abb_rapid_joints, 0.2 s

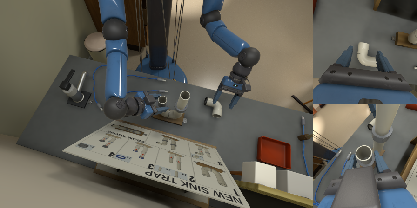R joints -2 41 54 50 -110 -100, 601 -40 148, -30 71 -63, 92 39 1, 55. L joints 13 9 101 21 -81 150, 593 254 86, 53 -25 -81, -34 -94 6, 69. Torso joints 732. Base. Camera 850 -79 767, -37 3 -93, 6 100 0
T_ROB_R: MoveAbsJ [-1.6,41.5,53.6,49.9,-109.6,-100.4], vmax, fine, tool0;
T_ROB_R: g_MoveTo 55.2;
T_ROB_L: MoveAbsJ [13.2,9.3,100.9,21.4,-81.5,150.0], vmax, fine, tool0;
T_ROB_L: g_MoveTo 69.2;
Set_torso [732.2];
Set_base [0.0,0.0,0.0];

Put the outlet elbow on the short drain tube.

T_ROB_R: MoveAbsJ [-2.1,42.7,51.6,49.0,-110.6,-102.3], vmax, fine, tool0;
T_ROB_R: g_MoveTo 44.0;
T_ROB_L: MoveAbsJ [13.2,9.1,101.2,21.4,-81.6,150.1], vmax, fine, tool0;
